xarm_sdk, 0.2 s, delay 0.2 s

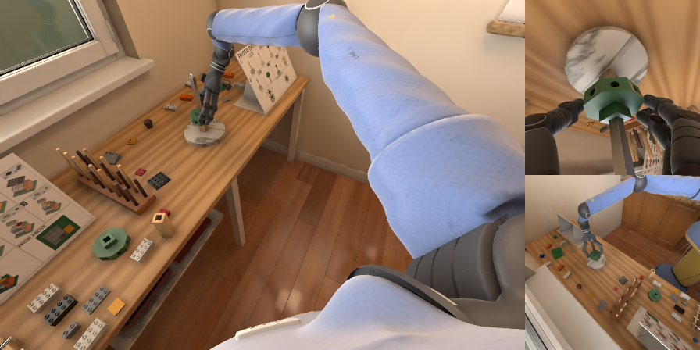R 999 -135 110, -15 55 -82, -99 -2 17, 90, tips 0 -57 176, 15 60 179, -15 52 178. Base. Camera 129 -36 687, 59 -26 -76, -40 -91 0
arm.set_servo_cartesian([999.3, -135.5, 110.2, 168.4, 32.8, -94.9])
arm.set_gripper_position(505)
arm.move_thumb(0.0, -56.8, 176.3)
arm.move_index(15.2, 59.9, 179.1)
arm.move_middle(-15.2, 52.4, 178.1)
base.move(0.0, 0.0, 0.0)

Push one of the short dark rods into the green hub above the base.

arm.set_servo_cartesian([999.3, -135.5, 110.0, 168.4, 32.8, -95.0])
arm.set_gripper_position(597)
arm.move_thumb(0.0, -65.5, 176.2)
arm.move_index(15.2, 64.3, 177.9)
arm.move_middle(-15.2, 63.8, 178.0)
base.move(-0.1, 0.2, 0.0)
